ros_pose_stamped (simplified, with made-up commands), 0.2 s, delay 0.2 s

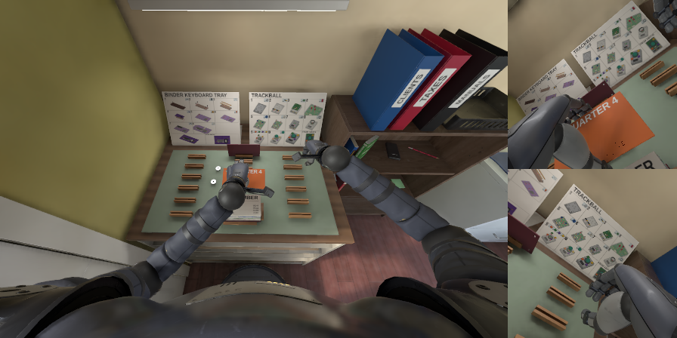R 559 -216 175, 17 0 -98, 98 -2 17, 20, tips 15 29 124, 21 64 126, 4 65 125, -13 65 122, -28 67 109. L 482 36 144, 28 -3 -96, -96 2 -28, 87, tips 15 5 124, 21 -97 126, 4 -96 125, -12 -96 121, -27 -93 108. Base. Head 0 54. Camera 122 -1 716, 58 0 -81, 0 -100 0
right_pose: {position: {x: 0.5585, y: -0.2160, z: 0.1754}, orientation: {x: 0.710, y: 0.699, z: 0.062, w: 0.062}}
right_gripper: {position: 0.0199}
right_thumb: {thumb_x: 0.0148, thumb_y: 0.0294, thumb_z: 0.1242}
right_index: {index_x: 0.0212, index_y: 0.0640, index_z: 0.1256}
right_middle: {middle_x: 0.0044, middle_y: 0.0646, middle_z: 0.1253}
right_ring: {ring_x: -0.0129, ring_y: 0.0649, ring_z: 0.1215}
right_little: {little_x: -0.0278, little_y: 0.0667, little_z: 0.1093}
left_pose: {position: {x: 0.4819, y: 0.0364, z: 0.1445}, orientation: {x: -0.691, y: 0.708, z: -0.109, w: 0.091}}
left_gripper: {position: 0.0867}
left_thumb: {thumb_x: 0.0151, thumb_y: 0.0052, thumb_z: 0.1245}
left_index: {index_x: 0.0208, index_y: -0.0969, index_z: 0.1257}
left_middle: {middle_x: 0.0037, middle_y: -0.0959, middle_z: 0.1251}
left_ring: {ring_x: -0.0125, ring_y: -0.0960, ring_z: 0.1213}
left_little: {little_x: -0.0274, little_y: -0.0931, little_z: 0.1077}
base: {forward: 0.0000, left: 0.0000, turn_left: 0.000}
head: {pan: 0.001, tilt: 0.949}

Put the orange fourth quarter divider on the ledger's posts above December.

right_pose: {position: {x: 0.5586, y: -0.2160, z: 0.1740}, orientation: {x: 0.710, y: 0.699, z: 0.062, w: 0.062}}
right_gripper: {position: 0.0197}
right_thumb: {thumb_x: 0.0148, thumb_y: 0.0293, thumb_z: 0.1242}
right_index: {index_x: 0.0212, index_y: 0.0641, index_z: 0.1256}
right_middle: {middle_x: 0.0044, middle_y: 0.0647, middle_z: 0.1253}
right_ring: {ring_x: -0.0129, ring_y: 0.0650, ring_z: 0.1215}
right_little: {little_x: -0.0280, little_y: 0.0667, little_z: 0.1093}
left_pose: {position: {x: 0.4341, y: 0.0519, z: 0.1157}, orientation: {x: -0.703, y: 0.710, z: -0.026, w: 0.027}}
left_gripper: {position: 0.0716}
left_thumb: {thumb_x: 0.0149, thumb_y: 0.0010, thumb_z: 0.1249}
left_index: {index_x: 0.0208, index_y: -0.0953, index_z: 0.1252}
left_middle: {middle_x: 0.0037, middle_y: -0.0966, middle_z: 0.1250}
left_ring: {ring_x: -0.0124, ring_y: -0.0948, ring_z: 0.1214}
left_little: {little_x: -0.0275, little_y: -0.0932, little_z: 0.1084}
